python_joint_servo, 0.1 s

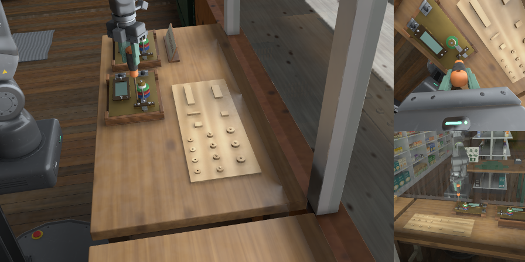R joints -25 17 97 0 66 -28, 437 106 205, 0 0 -100, 80 -61 0, 31. Torso joints 503. Base. Camera 480 -1080 815, 10 79 -61, 99 -16 -4
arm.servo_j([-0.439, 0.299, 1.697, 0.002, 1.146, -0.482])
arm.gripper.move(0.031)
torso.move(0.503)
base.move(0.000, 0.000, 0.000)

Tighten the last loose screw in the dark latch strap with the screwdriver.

arm.servo_j([-0.436, 0.302, 1.693, 0.001, 1.149, -0.981])
arm.gripper.move(0.000)
